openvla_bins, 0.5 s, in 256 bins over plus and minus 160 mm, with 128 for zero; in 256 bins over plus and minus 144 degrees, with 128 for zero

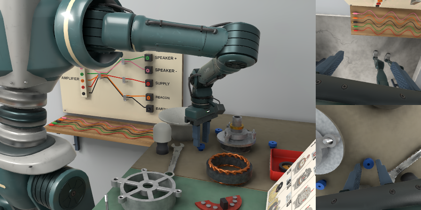R 140 116 1076, 2 95 31, -72 23 -65, 35. L -445 -214 1417, 2 95 31, 86 15 -49, 110. Base. Camera 481, -2 -95 -31

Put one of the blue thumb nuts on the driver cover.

128 136 131 128 128 128 80 128 128 128 128 128 128 255 128 128 128
